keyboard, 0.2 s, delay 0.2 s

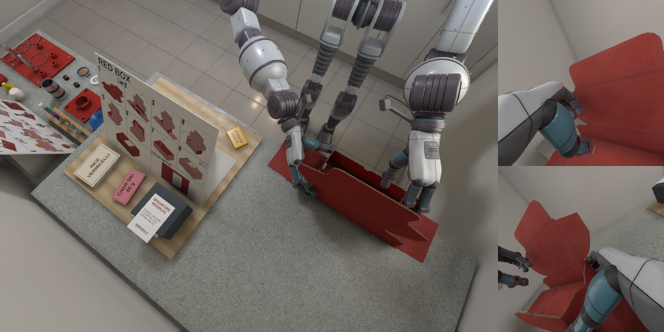R 223 728 271, 80 33 -50, -52 -3 -85, 119, tips 21 -18 148, 32 140 145, 8 140 150. L 355 617 168, -15 92 -36, -7 35 93, 54, tips 21 -21 153, 30 -96 154, 6 -96 155. Base. Camera 1620, -2 93 37, 100 2 0

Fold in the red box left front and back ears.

R> thumb -1 0 0 index 1 -2 0 middle 0 -1 0 L> d15 f4 s11 i2 q7 j4
